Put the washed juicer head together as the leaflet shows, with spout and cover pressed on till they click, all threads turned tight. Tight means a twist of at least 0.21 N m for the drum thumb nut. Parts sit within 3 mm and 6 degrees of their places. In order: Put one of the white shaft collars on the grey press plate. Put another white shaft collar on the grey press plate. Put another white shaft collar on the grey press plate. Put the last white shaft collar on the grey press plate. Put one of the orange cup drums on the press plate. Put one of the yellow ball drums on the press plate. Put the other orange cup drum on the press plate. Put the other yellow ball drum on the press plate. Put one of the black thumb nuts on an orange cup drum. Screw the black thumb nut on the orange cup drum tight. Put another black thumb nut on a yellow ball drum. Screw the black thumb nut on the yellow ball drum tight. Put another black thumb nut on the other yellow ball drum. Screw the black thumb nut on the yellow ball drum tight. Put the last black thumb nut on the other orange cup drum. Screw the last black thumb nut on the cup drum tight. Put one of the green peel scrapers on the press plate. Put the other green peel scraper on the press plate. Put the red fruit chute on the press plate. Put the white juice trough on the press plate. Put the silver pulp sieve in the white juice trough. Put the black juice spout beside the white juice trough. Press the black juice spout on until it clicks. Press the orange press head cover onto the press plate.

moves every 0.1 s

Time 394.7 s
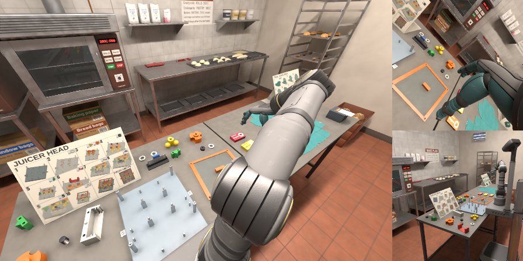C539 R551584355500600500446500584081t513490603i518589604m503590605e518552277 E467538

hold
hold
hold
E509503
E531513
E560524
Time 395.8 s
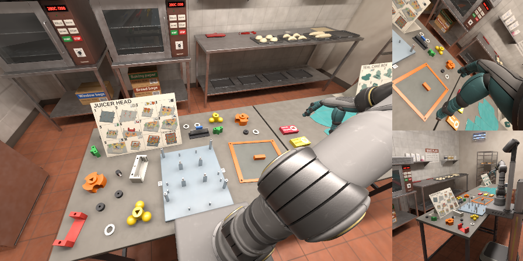C547 R593580330500600500479500598081t513490603i518589604m503590605e534549269 E488547

hold
hold
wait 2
R491506509
R481514518500499500500t500502501i500498501m500497500
R469523530t500508501i500492501m500492500
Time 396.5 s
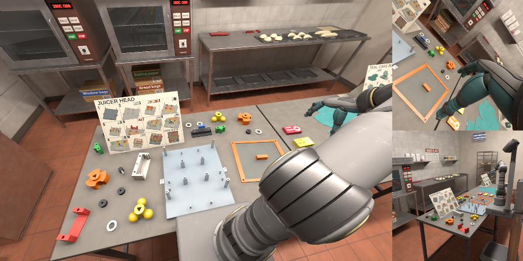C547 R592582331500600500480500598081t513490603i518589604m503589605e534549268 E488547

R460530538500498500500t500511501i500489501m500488500
R454534544500498500500t500512500i500488500m500488500
R451537546500497500500t500507500i500495500m500497500
R450537546t500516500i500491500m500495500
R449537546500498500500t500503500i500498500m500498500
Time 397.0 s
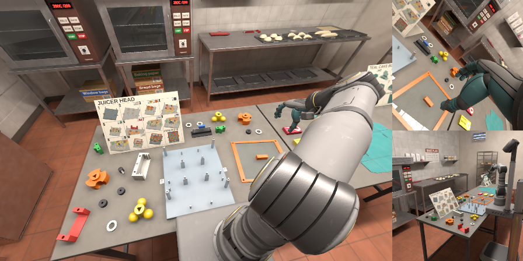C547 R575595347500600500477500597058t513505605i518575606m503577605e530549267 E488547

R449537546500498500500t500502500i500497500m500495500
R450537547500498500500
R450537547500497500500m500497500
R450537547
R450538546501497500500
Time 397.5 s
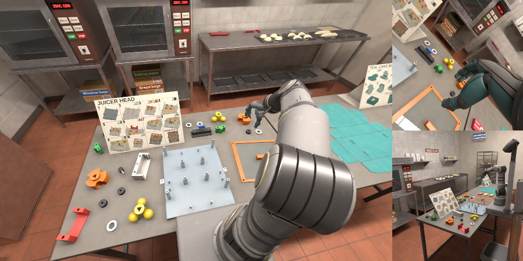C547 R556609365500600499474501597052t513507605i518572606m503572605e533549271 E488547

R449537547
R449537547501498500500
R449537547501498501500
R450537547501497501500
R450537547
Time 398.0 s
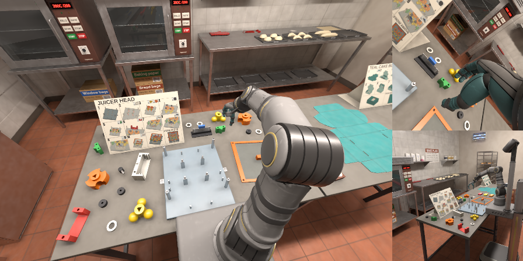C547 R536624383500600499471501596052t513507605i518572606m503572605e540551285 E488547

R450537547501498500500
R450538547501498500500
R450538547500498500500
R450538547500498500500
R451538547500498500500
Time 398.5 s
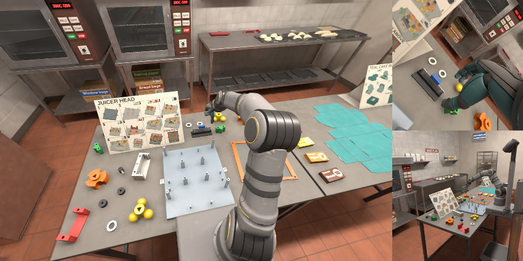C547 R516638401499600499468501595052t513507605i518572606m503572605e538561306 E488547

R451538547501498500500
R451539547501498499500
R452540546501498499500
R455544543501498499500
R461548538501498500500
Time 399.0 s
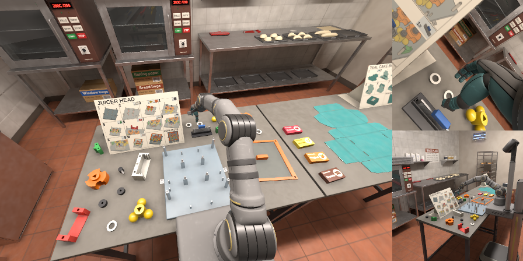C547 R497654419500600499465501594052t513507605i518572606m503572605e527582324 E488547

R470547529
R479541521501499500500
R489528513
hold
hold
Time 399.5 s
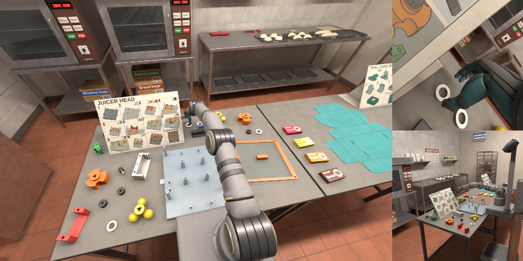C547 R488668427500600500464500593052t513507605i518572606m503572605e521602330 E488547

hold
R501500500
hold
R501500499
R501505498
R500511498t500502500i500498500m500497500
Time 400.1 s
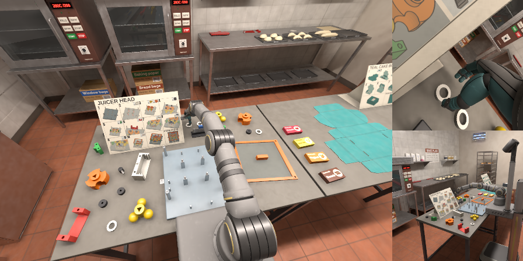C547 R488669427500600500464500593052t513507605i518572606m503572605e521603331 E488547

R500516498t500504500i500496500m500495500
R500518498t500504500i500496500m500495500
R500517499t500504500i500496500m500495500
R501516499t500504500i500495500m500495500
R501511500t500504500i500495500m500495500
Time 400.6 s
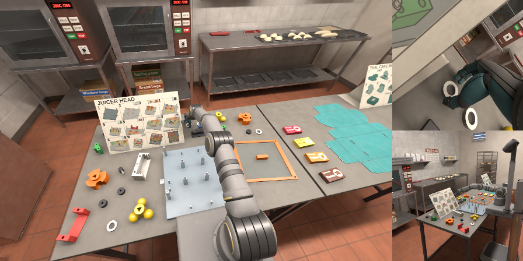C547 R488675427500600500464500593041t513512605i518566606m504565605e520606331 E488547

R501507500t500504500i500495500m500495500
Rt500504500i500494500m500495500
Rt500504500i500494500m500495500
Rt500499500i500494500m500499500
Rt500503499i500498499m500499499
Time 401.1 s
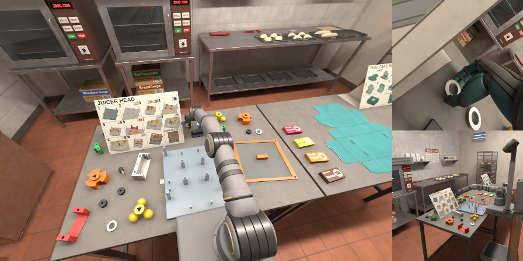C547 R488677427500600500464500593032t513514605i518560606m504559606e520607331 E488547

Rt500508499i500496499m500498499
R500499500t501513498i500495499m500496499
R500492500i500494499
R500485500t501512498i500492498m500495499
R500480500
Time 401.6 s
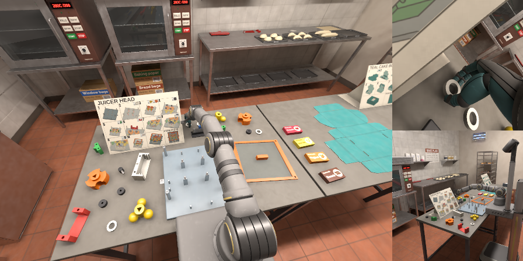C547 R488675427500600500464500593030t513516605i518559605m503559605e520606331 E488547

R501479500
R501485499
R501490500
hold
hold
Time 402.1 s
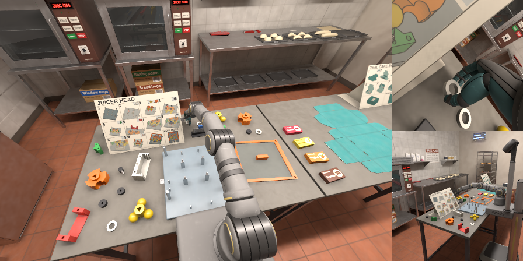C547 R488670427500600500464500593030t513516605i518559605m503559605e521602330 E488547

hold
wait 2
R501489494500502500500
R501476487500504500500
R501459478500507500500
R502447471500509500500
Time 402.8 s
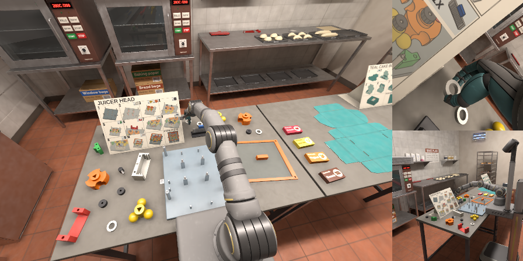C547 R488664424500600500467500594030t513516605i518559605m503559605e521594328 E488547

R501439466499510500500
R501438464499511499500
R501447464499511499500
R500460462499512499500
R499478454499515500500
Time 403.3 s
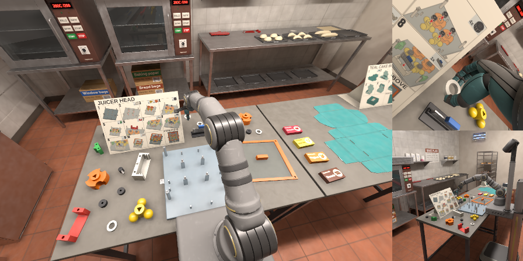C547 R488643410501600500480500598030t513516605i518559605m503559605e518571314 E488547

R498492444499518500500
R497501435499521500500
R497505430499523499500e482473446
R497507427500523499500e486477447
R496508426500524499500
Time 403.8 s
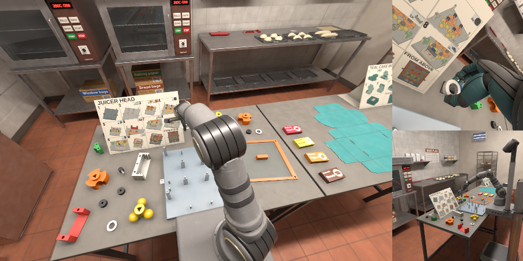C547 R487642386501600499507501600030t513516605i518559605m503559605e511559295 E488547

R496509426500524499500
R496509427499524499500
R496509428499523499500
R496510432499522498500
R497515446500517498500
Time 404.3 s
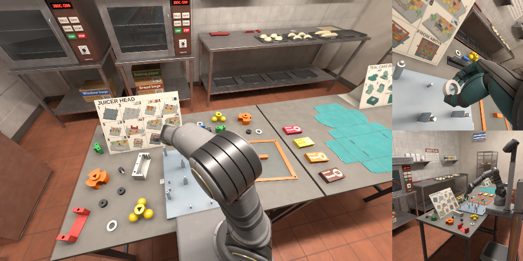C547 R485646358501600498538501593030t513516605i518559605m503559605e511553279 E488547

R498519463500512498500
R499517480500507499500
hold
hold
hold
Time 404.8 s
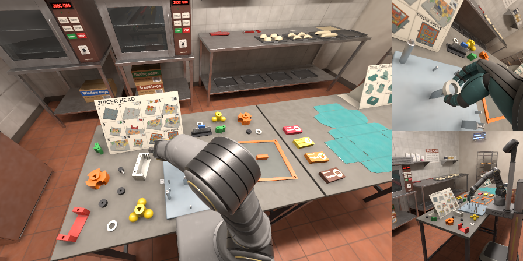C547 R484651348502600498548501588030t513516605i518559605m503559605e510553277 E488547

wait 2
R501501500
R501503500
R501509500
R501514500
R501518500
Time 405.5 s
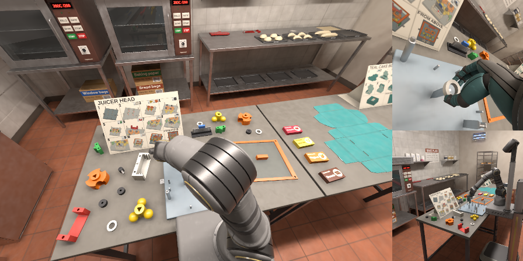C547 R484653348502600498548501588030t513516605i518559605m503559605e508554277 E488547

R501521500
R501523500
R501527500
R501531501
R501533501
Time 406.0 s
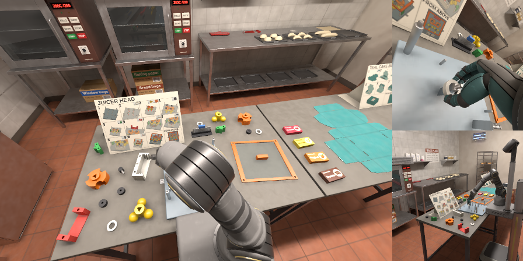C547 R484663348502600498548501588030t513516605i518559605m503559605e501558279 E488547

R501530501
R501523500
R501514500
R501507500
hold
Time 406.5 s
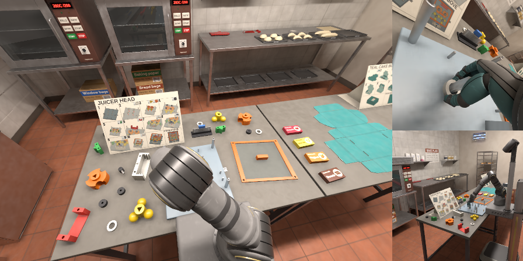C547 R484672347502600498548501588030t513516605i518559605m503559605e494563280 E488547

hold
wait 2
R501499501t501509499i499495499m500496499
R500498501t500503500i500498500m500499500
Rt500499500i500501500m500501500
R500497500t500499500i500501500m500502500
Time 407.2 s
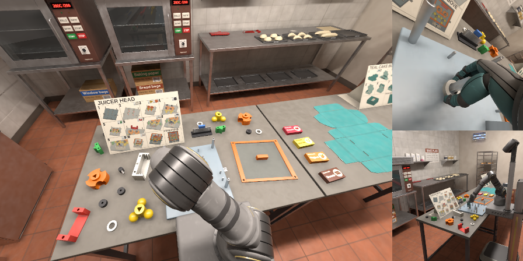C547 R484672348502600498548501588032t513515605i518559606m503559606e494563280 E488547

R501487500t500498500i500502500m500502500
R501474501t500501500i500499500m500500499
R502456505500499500500t500498500i500503500m500503500
R504445510500498500500t500493500i500509500m500510500
R506448517500496500500i500511500m500511500
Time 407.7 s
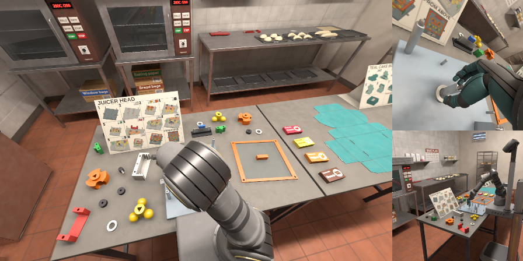C547 R484661349502600498547501588039t513512605i518563606m503564605e503557279 E488547

R509459526500494500500
R512476541500490500500
R516489555500487501500
R518498566500484501500
R520503571500483501500
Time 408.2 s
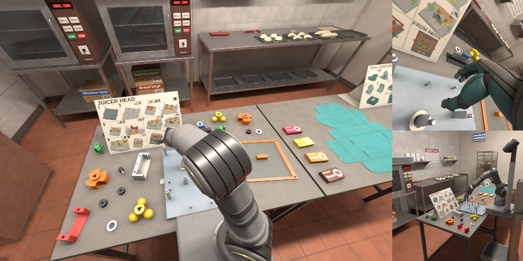C547 R488650364501600498535501594052t513507605i518571605m503572605e508556283 E488547

R521504574501482501500
R522505574501482501500
R522505574501482501500
R521506574501482501500
R521506575501482501500
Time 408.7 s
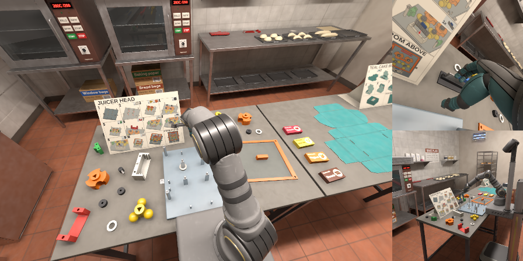C547 R496652392502600498512502599052t513507605i518571605m503572605e512563303 E488547

R521507574501482502500
R521510573501483502500
R520517570501483502500
R519530562501485502500
R516542552501488502500
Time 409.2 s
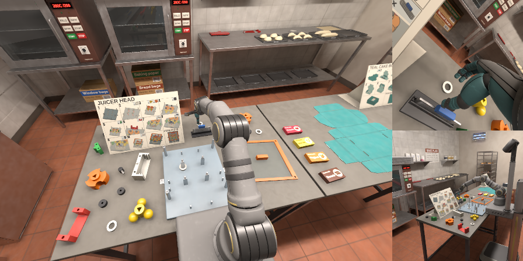C547 R503657420501600499488502599052t513507605i518571605m503572605e525582324 E488547

R513546536501492502500
R508543522501495501500
R504530511
hold
hold
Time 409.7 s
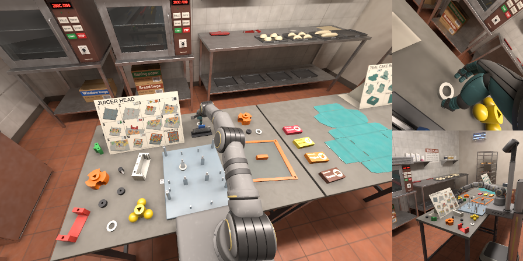C547 R507672430500600499480501598052t513507605i518571605m503572605e529601331 E488547

hold
hold
hold
R500505499t500504500i500495500m500495500
R500509498
R500513498t500504500m500495500
